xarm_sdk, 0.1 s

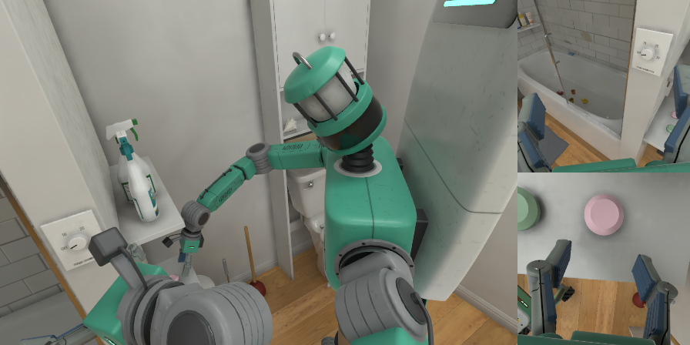R 612 -38 865, 33 25 -91, 61 -79 0, 65. L 395 423 1338, 97 -19 -16, -16 -97 18, 116. Base. Camera 92 598 1602, 26 -85 -46, -97 -23 -11
right.set_servo_cartesian([611.7, -37.7, 865.0, 179.7, -24.3, 37.7])
right.set_gripper_position(477)
left.set_servo_cartesian([395.3, 422.9, 1337.7, 131.8, -76.0, 37.8])
left.set_gripper_position(850)
base.move(0.0, 0.0, 0.0)

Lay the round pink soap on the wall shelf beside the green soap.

right.set_servo_cartesian([575.3, -76.7, 877.6, 180.1, -24.5, 35.5])
left.set_servo_cartesian([395.2, 422.3, 1337.7, 132.1, -76.0, 37.5])
base.move(-0.1, 0.0, 0.0)
